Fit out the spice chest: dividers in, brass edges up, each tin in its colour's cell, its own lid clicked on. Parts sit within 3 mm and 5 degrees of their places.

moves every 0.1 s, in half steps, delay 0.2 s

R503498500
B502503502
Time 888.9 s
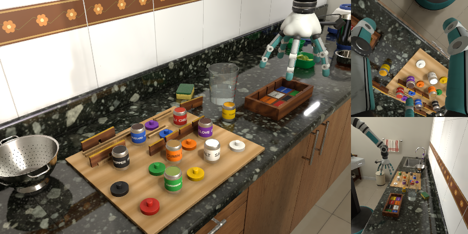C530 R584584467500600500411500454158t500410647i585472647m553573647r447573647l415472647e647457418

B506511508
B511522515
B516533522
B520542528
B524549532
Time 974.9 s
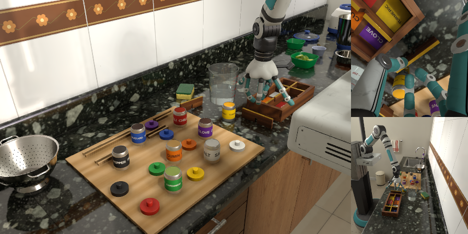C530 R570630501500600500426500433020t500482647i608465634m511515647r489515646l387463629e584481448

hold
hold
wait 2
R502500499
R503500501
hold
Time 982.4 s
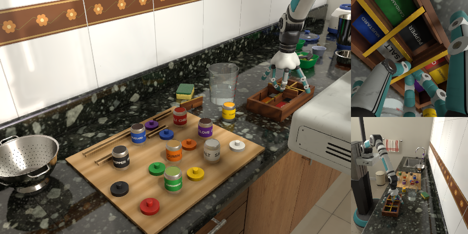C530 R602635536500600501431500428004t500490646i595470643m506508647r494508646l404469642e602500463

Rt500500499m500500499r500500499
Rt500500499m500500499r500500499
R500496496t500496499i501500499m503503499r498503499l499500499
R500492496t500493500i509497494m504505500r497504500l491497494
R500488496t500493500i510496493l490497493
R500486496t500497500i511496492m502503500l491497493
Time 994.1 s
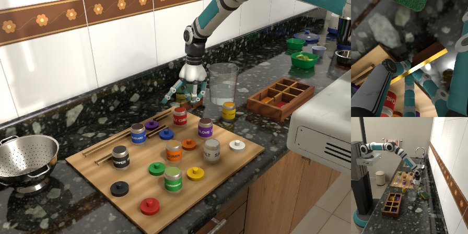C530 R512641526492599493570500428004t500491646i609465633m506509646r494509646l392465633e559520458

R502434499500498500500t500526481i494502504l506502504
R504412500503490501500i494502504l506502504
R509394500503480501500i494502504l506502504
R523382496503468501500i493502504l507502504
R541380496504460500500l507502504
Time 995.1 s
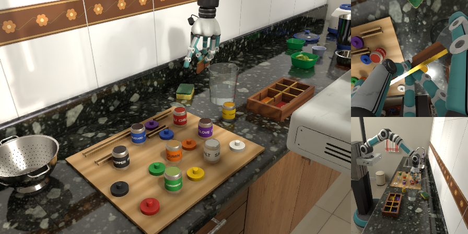C530 R529595525494600496595504468004t500491646i592470644m506509646r494509646l409470644e574483446

R631506496503442498500
R628522496503442498500
R625534495505442497500
R618550494505444497500
R611562494503448498500
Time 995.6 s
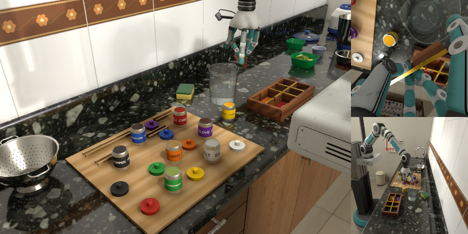C530 R561595524496600497598504517004t500491646i590471645m506509646r494509646l411471645e586476444

R596578495503452498500
R580588497503456498500
R554586498503466496500i499500500r513479484
R530574497501476497500
R511552496502484499500
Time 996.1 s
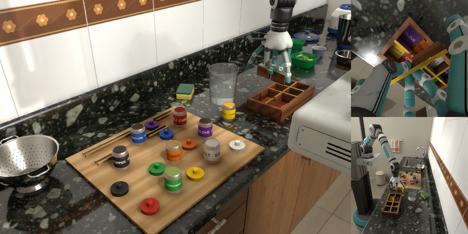C530 R591617523499600500577501564004t500491646i590471645m506509646r494509646l411471645e597483453

R504530495502490499500
R501512497
hold
hold
hold
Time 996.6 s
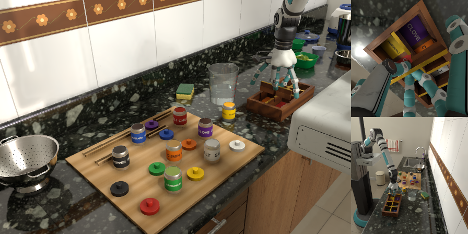C530 R593628523500600500570500572004t500491646i589471645m506508646r494508646l411471645e598488456

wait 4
R499500494503502501500
R498504492504502503500
R499506494505502504500
R500508496
R501506497504500503500
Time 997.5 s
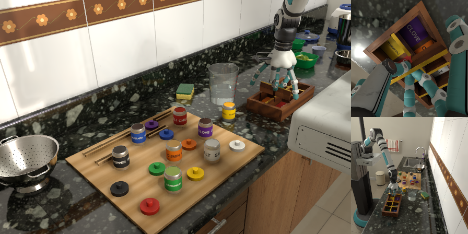C530 R593628523499600502570500571004t500491646i589471645m506508646r494508646l411471645e598488456

R503504496504498503500
R503502498
R503500498500498500500
R502502499498498497500
R501502497495500496500
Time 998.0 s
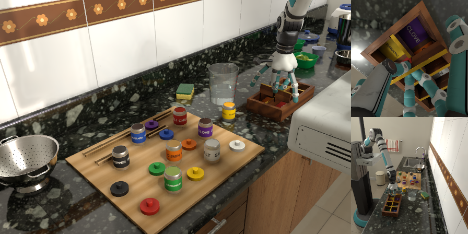C530 R593630523497600504570499571004t500491646i589471645m506508646r494508646l411471645e599488456

R499502498494502494500
R498502497495500496500
R498500497498498497500m485479481r512479483
R500500496499496498500
R498500497497498499500
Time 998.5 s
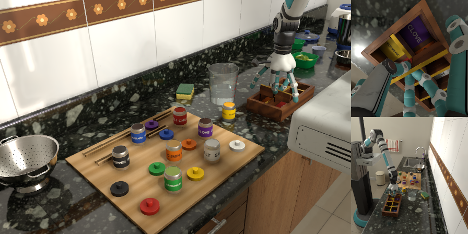C530 R593631523501600500570499572004t500491646i589471645m506508646r494508646l411471645e597490457

R499502498496502497500
R500508500
R499512498499502498500
R501512497
R501512497
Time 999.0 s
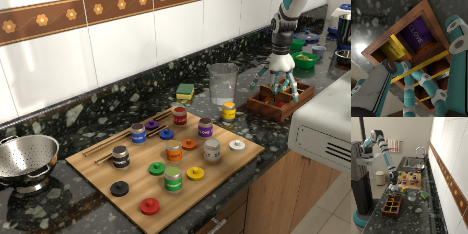C530 R593632523502600499570499572004t500491646i589471645m506508646r494508646l411471645e596492458

hold
hold
R501502497
hold
Rt500520486m489484487r509484489
Rt500507496m496494496r503494497
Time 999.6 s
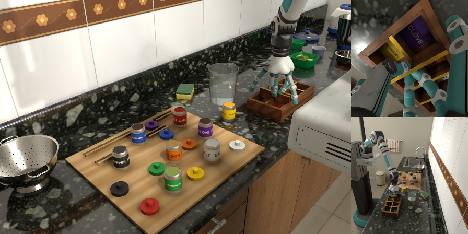C530 R593634523503600498570499571004t500491646i589471645m506508646r494508646l411471645e596493459

Rt500499500m500501500r500501500
hold
Rm500500499r500500499
R499498498t500500499m500500499r500500499
Rt500497499i502499499m501502499r498502499l498499499
R499492498t500493499i509497495m504505499r496505499l491497496
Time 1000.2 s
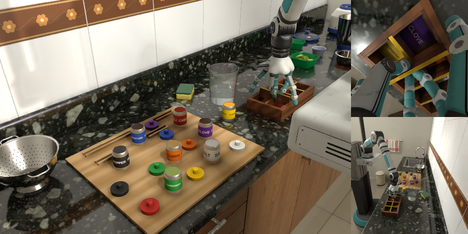C530 R593634523503600498570499571009t500488647i589471645m507511646r493511647l411471645e596493459

R502488499t500493500i513496492m505506500r496505500l487496493
R502486499t500496501i513496492m503504501l487496492
R503488501502500499500i512496492m501501501r499501501l488496491
R502488503503500501500i509497494l489496491
R502488503503500501500i507498494l492497493
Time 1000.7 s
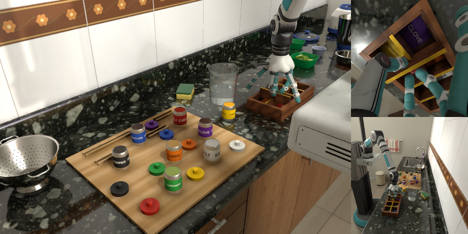C530 R593632523503600499570499571022t500482647i603466636m511516646r489516646l396466637e597492458

R503490505i506498495l495498496
R504490507503500498500l497499498
R504492507
R503492505503500501500
R504494507504500500500
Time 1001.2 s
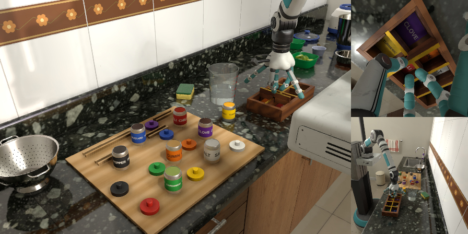C530 R594630525504600501570497571021t500482647i612463629m511515646r489515647l387463629e597491458

R504496507504500500500
R503500505
R503506501
R502508499
R501508497502500499500
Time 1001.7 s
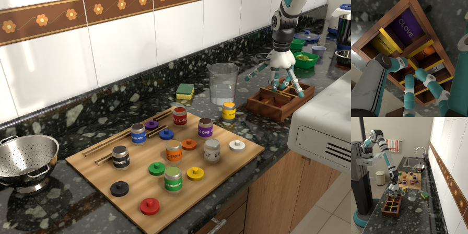C530 R594630527503600503570495571021t500482647i613463629m511515646r489515647l387463629e597491458

R501512497
R501512497t500498501
R501512497
R501514497
R501514497t500497501
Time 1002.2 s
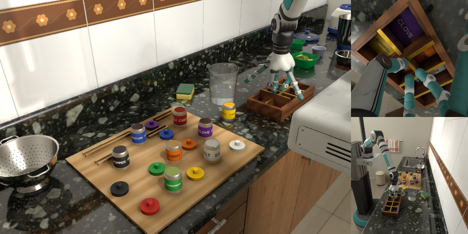C530 R594632528504600504570495571020t500483646i613463629m511515646r489515647l387463629e597492459

R501512497
R501512497
R501512497t500497502
R501512497t500497502
R501512497t500497502
